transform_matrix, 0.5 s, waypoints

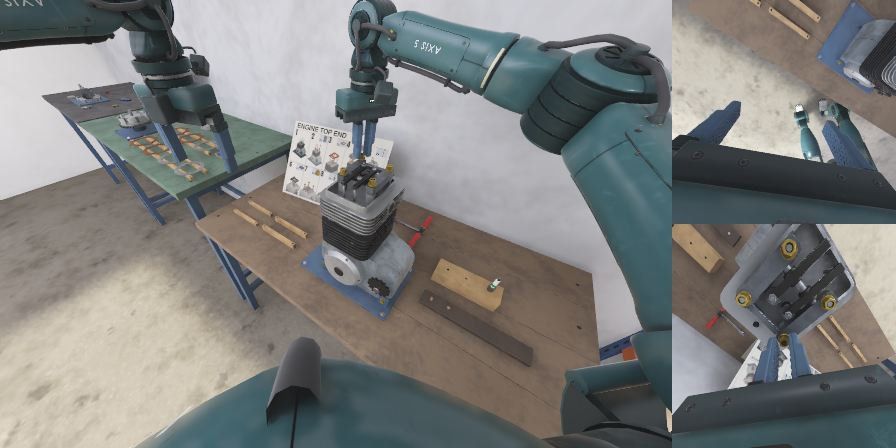R 573 -128 362, 0 0 -100, -28 96 0, 15. L 525 183 386, 0 0 -100, -46 -89 0, 110. Base. Head -7 43. Camera 112 -10 581, 73 -9 -68, -13 -99 0
right matrix: -0.960 -0.281 0.000 0.573 -0.281 0.960 0.001 -0.128 0.000 0.001 -1.000 0.362; gripper: 0.015
left matrix: 0.888 -0.459 0.004 0.525 -0.459 -0.888 -0.001 0.183 0.004 -0.001 -1.000 0.386; gripper: 0.110
base: 0.000 0.000 0.000
head: -0.127 0.749

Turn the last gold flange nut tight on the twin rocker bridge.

right matrix: -0.997 -0.077 0.000 0.572 -0.077 0.997 0.002 -0.128 0.000 0.002 -1.000 0.362; gripper: 0.008
left matrix: 0.888 -0.460 0.001 0.525 -0.460 -0.888 0.003 0.183 0.000 -0.003 -1.000 0.386
head: -0.124 0.749
